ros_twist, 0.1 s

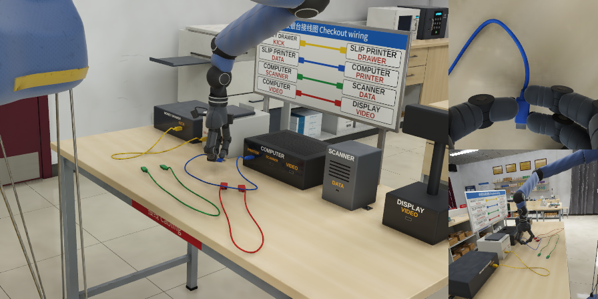R 711 -54 838, 0 0 -100, 91 41 0, 6, tips 0 -17 158, 15 10 161, -15 15 159. Base. Camera -562 -1204 1426, 72 63 -31, 67 -74 4

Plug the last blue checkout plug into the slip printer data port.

twist: {linear: {x: -0.015, y: 0.001, z: 0.152}, angular: {x: 0.00, y: 0.00, z: 0.00}}
gripper: {position: 0.000}
thumb: {thumb_x: 0.000, thumb_y: 0.000, thumb_z: 0.000}
index: {index_x: 0.000, index_y: 0.000, index_z: 0.000}
middle: {middle_x: 0.000, middle_y: 0.000, middle_z: 0.000}
cmd_vel: {linear: {x: 0.000, y: 0.000}, angular: {z: 0.00}}
